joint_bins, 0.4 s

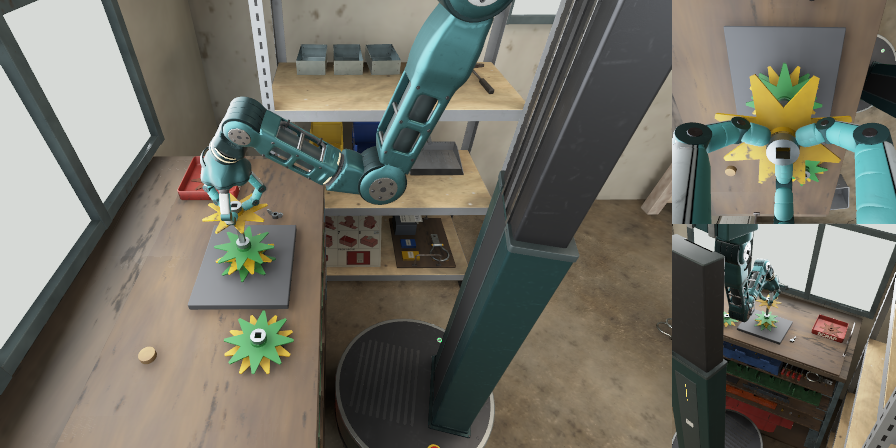R joints -16 11 112 -19 -88 -154, 473 74 983, 0 0 -100, -96 27 0, 28, tips 0 -24 135, 19 11 136, -19 11 136. Torso joints 792. Base. Camera 118 628 1518, 17 -72 -67, -97 -23 0

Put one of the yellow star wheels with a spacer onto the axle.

129 123 120 130 142 129 24 128 128 128 128 128 128 128 128 128 128 128 128 128
